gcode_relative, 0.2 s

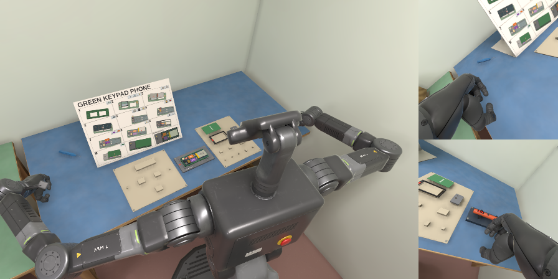R 434 -421 75, 0 18 -98, 100 0 0, 31, tips 15 25 124, 21 70 125, 4 72 125, -13 71 122, -28 73 109. L 427 611 55, -3 -17 -98, -99 15 0, 8, tips 17 -30 106, 18 -64 107, 6 -43 74, -10 -40 66, -22 -39 60. Base. Camera -272 312 1015, 60 -31 -74, -37 -93 9

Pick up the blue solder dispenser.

T1 G91 G1 X-0.4 Y0.7 Z0.5 A0.0 B0.0 C0.0 S30.9
T1 M100 (thumb) 0.1 -0.1 -0.5
T1 M100 (middle) 0.0 0.3 0.0
T2 G91 G1 X-0.3 Y0.5 Z-0.1 A0.0 B0.0 C0.0 S8.6
M100 (base) -4.0 46.4 -6.5
